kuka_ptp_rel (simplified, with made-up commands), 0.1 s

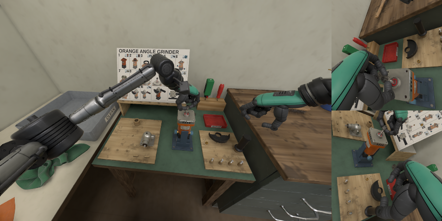R joints -20 83 43 123 102 -69 -16, 419 -303 242, 1 0 -100, 72 70 1, 20, tips 16 22 106, 17 71 108, 6 44 74, -10 40 66, -21 39 60. L joints 80 16 -61 90 70 -74 -1, 521 -91 222, 3 -1 -100, -41 91 -2, 5, tips 18 -33 106, 18 -59 108, 6 -45 65, -10 -42 58, -22 -41 53. Torso joints 229. Base. Head 0 31. Camera 153 0 520, 77 0 -64, 0 -100 0

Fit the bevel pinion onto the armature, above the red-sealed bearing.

R: GRIP(20.3)
L: PTP_REL {A1 -0.22, A2 0.05, A3 -0.11, A4 0.03, A5 -0.15, A6 0.20, A7 -0.05}
L: GRIP(0.5)
